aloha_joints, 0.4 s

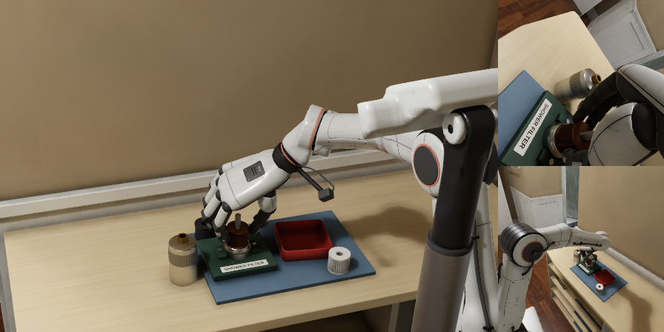R joints -13 16 100 32 59 -133, 619 259 91, 33 4 -94, -11 99 1, 40, tips 21 36 177, 30 97 178, 5 98 178, -18 95 172, -39 98 155. Torso joints 426. Base. Camera -756 547 1095, 84 -19 -52, -20 -98 3
[-0.227, 0.288, 1.748, 0.554, 1.035, -2.317, 0.30, 0.021, 0.036, 0.177, 0.030, 0.097, 0.178, 0.005, 0.098, 0.178, -0.018, 0.095, 0.172, -0.039, 0.098, 0.155, 0.426, 0.000, 0.000, 0.000]

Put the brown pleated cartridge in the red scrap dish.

[-0.227, 0.282, 1.738, 0.540, 1.048, -2.306, 0.17, 0.023, 0.051, 0.173, 0.029, 0.089, 0.176, 0.006, 0.093, 0.176, -0.018, 0.093, 0.173, -0.039, 0.096, 0.155, 0.426, 0.000, 0.000, 0.000]
